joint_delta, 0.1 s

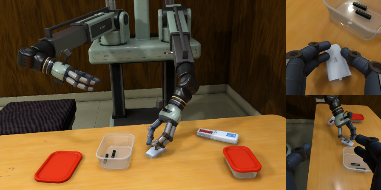R joints 27 84 200 64 -106 -22, 629 -225 228, 11 91 -40, 99 -6 13, 78, tips 0 -49 146, 12 46 147, -12 46 147. L joints -5 73 206 48 -47 7, 760 -27 41, 46 -59 -67, -85 -51 -14, 17, tips 0 21 144, 12 -13 145, -12 -14 146. Torso joints 421. Camera 1558 -99 536, -93 5 -37, 7 100 -4

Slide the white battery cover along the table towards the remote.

R452498513436510466497t500502500i500499500m500499500 L529500495527395388511t500502501i500491501m500491501
